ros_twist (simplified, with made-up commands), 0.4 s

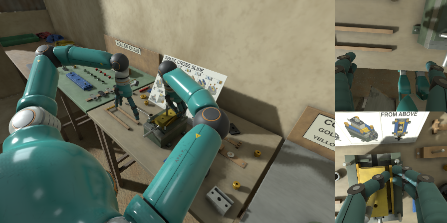R 583 64 964, 26 -7 -96, -1 -100 7, 2, tips 0 -10 145, 12 9 146, -12 9 146. L 422 248 964, 0 0 -100, 1 -100 0, 126, tips 0 75 145, 12 -73 147, -12 -74 147. Base. Camera 83 -334 1453, 58 54 -61, 69 -72 2

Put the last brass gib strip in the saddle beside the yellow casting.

right_twist: {linear: {x: 0.000, y: 0.000, z: 0.000}, angular: {x: 0.00, y: 0.00, z: 0.00}}
right_gripper: {position: 0.009}
right_thumb: {thumb_x: 0.000, thumb_y: -0.010, thumb_z: 0.001}
right_index: {index_x: 0.000, index_y: 0.008, index_z: 0.000}
right_middle: {middle_x: 0.000, middle_y: 0.008, middle_z: 0.001}
left_twist: {linear: {x: 0.000, y: 0.000, z: 0.000}, angular: {x: 0.00, y: 0.00, z: 0.00}}
left_gripper: {position: 0.126}
left_thumb: {thumb_x: 0.000, thumb_y: 0.000, thumb_z: 0.000}
left_index: {index_x: 0.000, index_y: 0.000, index_z: 0.000}
left_middle: {middle_x: 0.000, middle_y: 0.000, middle_z: 0.000}
cmd_vel: {linear: {x: 0.000, y: 0.000}, angular: {z: 0.000}}
